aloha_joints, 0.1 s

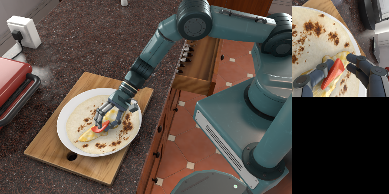R joints 37 -95 71 81 106 47 -126, 300 412 62, -32 80 -51, 17 57 80, 20, tips 0 -18 122, 10 16 123, -10 16 123. Torso joints 799. Camera -166 502 720, 58 -31 -75, -47 -89 0
[0.650, -1.653, 1.238, 1.406, 1.851, 0.815, -2.204, 0.19, 0.000, -0.018, 0.122, 0.010, 0.016, 0.123, -0.010, 0.016, 0.123, 0.799]

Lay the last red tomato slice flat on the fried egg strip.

[0.704, -1.709, 1.208, 1.456, 1.873, 0.821, -2.232, 0.25, 0.000, -0.022, 0.122, 0.010, 0.020, 0.123, -0.010, 0.020, 0.123, 0.799]
